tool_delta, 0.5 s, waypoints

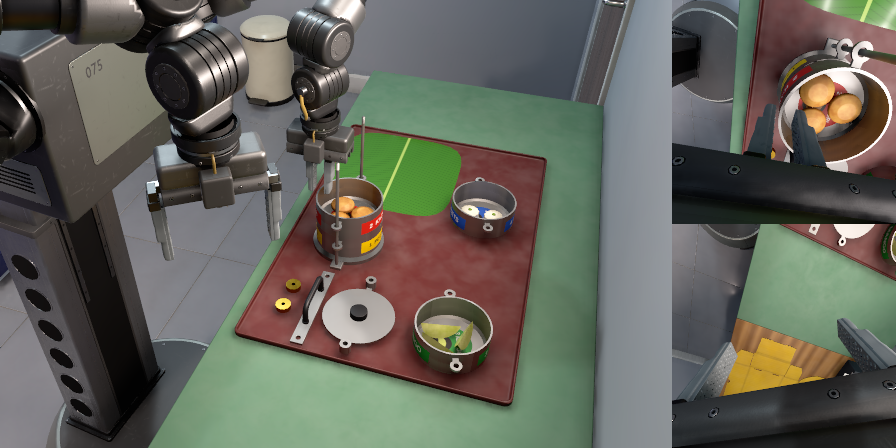R -127 506 577, 0 100 0, 96 0 29, 110. L -23 740 992, -1 100 0, 95 1 -31, 19. Base. Camera 867, 0 64 77, 100 -1 0

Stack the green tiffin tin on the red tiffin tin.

R500500500 L516594467500500491503 B500500500
